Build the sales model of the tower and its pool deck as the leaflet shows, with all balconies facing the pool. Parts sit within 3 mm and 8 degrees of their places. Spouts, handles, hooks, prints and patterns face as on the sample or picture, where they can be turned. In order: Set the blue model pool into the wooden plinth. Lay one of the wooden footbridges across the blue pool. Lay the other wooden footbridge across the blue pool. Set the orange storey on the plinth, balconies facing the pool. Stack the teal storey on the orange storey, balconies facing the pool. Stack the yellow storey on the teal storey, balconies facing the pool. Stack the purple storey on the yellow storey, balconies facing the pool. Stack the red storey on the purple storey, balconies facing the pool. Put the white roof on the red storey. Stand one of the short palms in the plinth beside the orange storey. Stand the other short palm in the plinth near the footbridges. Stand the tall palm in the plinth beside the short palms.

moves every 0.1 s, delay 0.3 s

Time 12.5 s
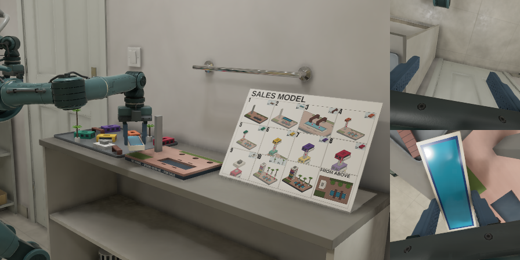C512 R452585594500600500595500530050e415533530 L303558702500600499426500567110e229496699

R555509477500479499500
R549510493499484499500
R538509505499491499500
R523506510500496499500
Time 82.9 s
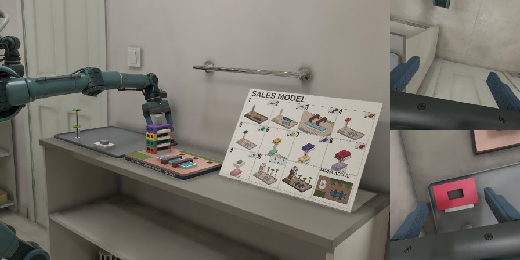C512 R469589661528592474432500427091e409533615 L303558702500600499426500567110e229496699

R500515500
R499513500
R500509500
R500505500
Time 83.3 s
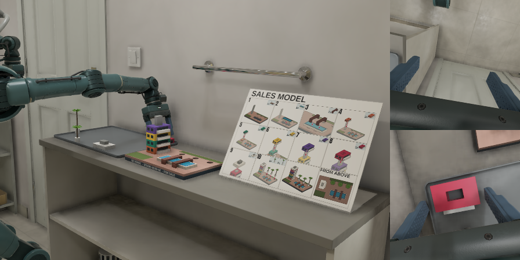C512 R469594661528592474432500427091e409536616 L303558702500600499426500567110e229496699

R500502500
hold
hold
R500500500500500500478
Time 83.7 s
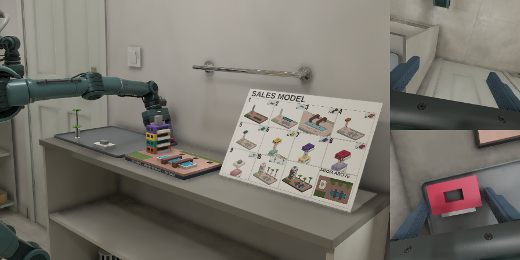C512 R469597661528592474432500427091e409537616 L303558702500600499426500567110e229496699

hold
hold
hold
hold
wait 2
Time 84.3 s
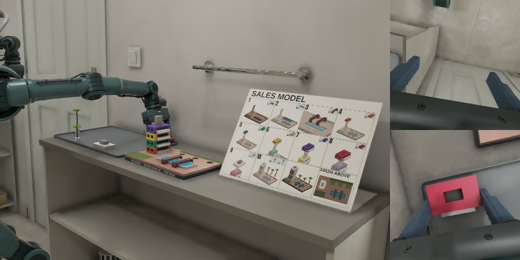C512 R469597661528592474432500427076e409537616 L303558702500600499426500567110e229496699

R500500500500500500490
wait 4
R500488499
R500475499500498500500
R501462496501491500500
R502456492500482500500
R504457486500472500500
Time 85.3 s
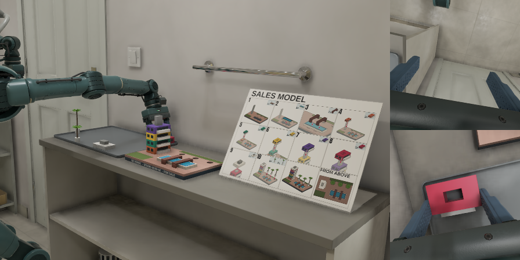C512 R469592661529592474432500426075e410534614 L303558702500600499426500567110e229496699

R503464483500466501500e516467449
R503471482500463501500
R502476483500462500500
R502481484500463500500
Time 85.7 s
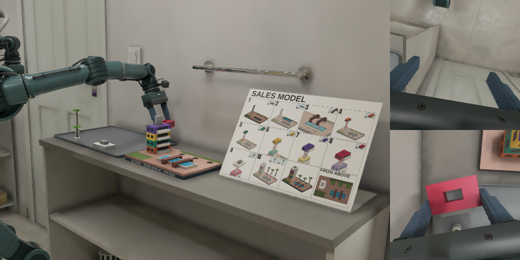C512 R470577657535592484457500409075e416523602 L303558702500600499426500567110e229496699

R502482483500463500500
R502484483500463500500
R501486483500463500500
R501488482500463500500
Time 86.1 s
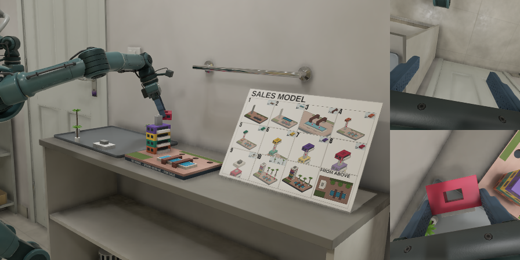C512 R471566649537593507518500402075e421516576 L303558702500600499426500567110e229496699

R500489482500462500500
R500490482500462500500
R499491482499463500500e499505481
R499493481499463500500e499504485
